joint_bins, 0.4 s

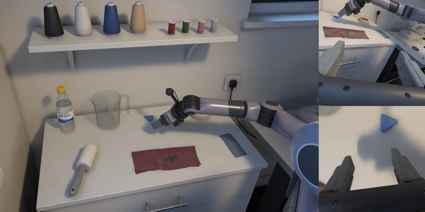R joints 77 46 -75 77 -131 64 48, 661 -359 68, 65 -16 -75, -21 -98 2, 68. L joints 11 28 0 124 -77 69 -37, 380 122 158, 19 -98 -7, -97 -20 13, 94. Torso joints 334. Camera 247 466 772, 38 -74 -56, -87 -49 5

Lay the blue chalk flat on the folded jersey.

129 94 131 35 114 76 109 184 128 128 128 128 128 128 128 255 128
